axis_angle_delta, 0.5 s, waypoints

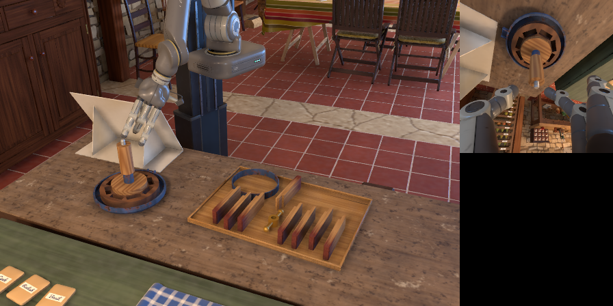R 171 -514 280, -31 -38 -87, 73 -68 4, 48, tips 0 -46 176, 30 102 174, 0 25 178, -30 102 173. Base. Camera 1410 -1296 957, -62 61 -49, 71 71 -2

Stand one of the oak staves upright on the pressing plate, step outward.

position: 0.0 0.0 0.0; gripper: 3.3; thumb: 0.0 0.0 0.0; index: 0.0 -2.5 1.1; middle: 0.0 -1.6 -0.3; ring: 0.0 -2.5 1.0
base: 0.0 0.0 0.0
